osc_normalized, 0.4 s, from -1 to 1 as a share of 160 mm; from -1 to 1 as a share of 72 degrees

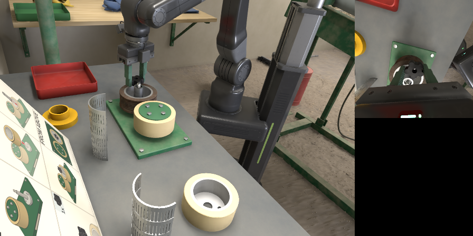R 398 296 103, 0 0 -100, -56 -83 0, 47. Camera 205 1061 494, 4 -83 -56, -99 -13 11

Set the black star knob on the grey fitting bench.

[0.138, -0.262, 0.120, -0.001, 0.000, -0.044, 0.33]
